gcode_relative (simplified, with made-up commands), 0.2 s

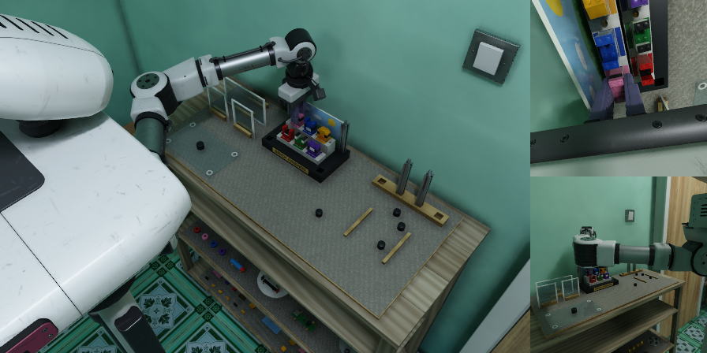R 794 119 100, 0 1 -100, -100 -1 0, 15. Base. Camera 65 -507 946, 45 48 -75, 70 -72 -4

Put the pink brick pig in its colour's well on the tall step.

G91 G1 X-0.3 Y0.1 Z-4.0 A0.0 B0.0 C0.0 S0.0
